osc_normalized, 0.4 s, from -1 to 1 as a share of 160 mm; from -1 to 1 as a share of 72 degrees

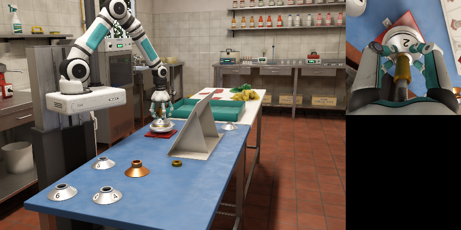R 157 463 109, 0 0 -100, 41 -91 0, 54, tips 0 -35 147, 34 -11 147, 21 29 147, -20 28 147, -34 -11 147. Base. Camera 1403 -775 543, -66 71 -24, 73 68 -2

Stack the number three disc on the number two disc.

[0.003, 0.001, 0.158, 0.000, 0.000, 0.000, 0.31, 0.000, 0.000, 0.000, 0.000, 0.000, 0.000, 0.000, 0.000, 0.000, 0.000, 0.000, 0.000, 0.000, 0.000, 0.000, 0.000, 0.000, 0.000]
